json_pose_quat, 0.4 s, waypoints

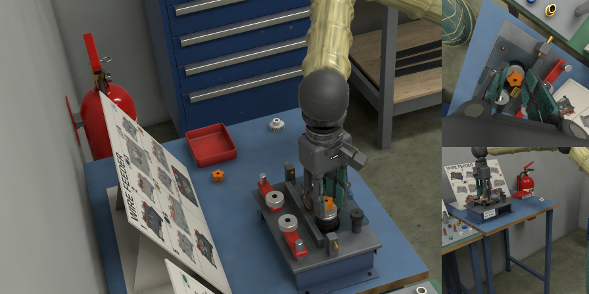R 809 -125 145, 0 0 -100, 100 -6 0, 36. Camera 1400 611 1009, -37 -70 -61, -84 54 -11
{"arm": {"position": [0.809, -0.125, 0.145], "rotation": [0.001, -0.727, -0.686, -0.002], "gripper": 0.036}}

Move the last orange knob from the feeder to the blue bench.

{"arm": {"rotation": [0.000, -0.951, -0.308, -0.002]}}
